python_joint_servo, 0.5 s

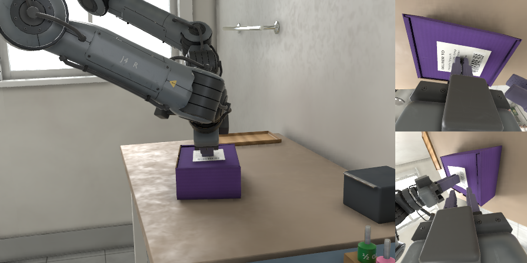R joints -1 2 -3 69 -57 -23 69, 417 -27 933, 29 76 -58, -20 -54 -82, 26. L joints 36 10 -64 53 -54 -45 82, 455 70 886, 4 -2 -100, -35 -94 1, 7. Torso joints 702. Base. Camera 54 -996 1182, 33 92 -21, 94 -34 -3
right.servo_j([-0.010, 0.041, -0.049, 1.203, -0.989, -0.397, 1.209])
right.gripper.move(0.026)
left.servo_j([0.625, 0.177, -1.111, 0.922, -0.935, -0.784, 1.433])
left.gripper.move(0.007)
torso.move(0.702)
base.move(0.000, 0.000, 0.000)

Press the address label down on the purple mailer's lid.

right.servo_j([-0.222, 0.097, 0.038, 1.600, -1.152, -0.442, 1.408])
right.gripper.move(0.050)
left.servo_j([0.622, 0.186, -1.118, 0.925, -0.918, -0.776, 1.422])
left.gripper.move(0.090)
